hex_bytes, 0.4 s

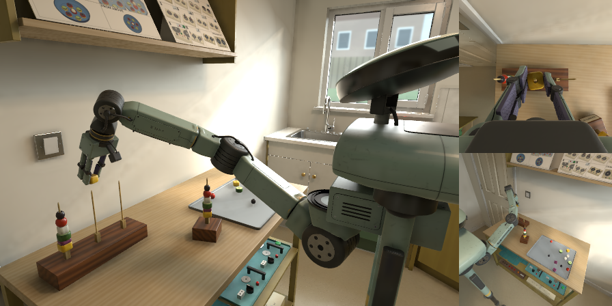R -420 290 788, -43 87 25, 51 0 86, 30. Base. Camera 574, 0 27 96, 100 -1 0

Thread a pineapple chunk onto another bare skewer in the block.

7AC7FD8CC800800800C58800800800
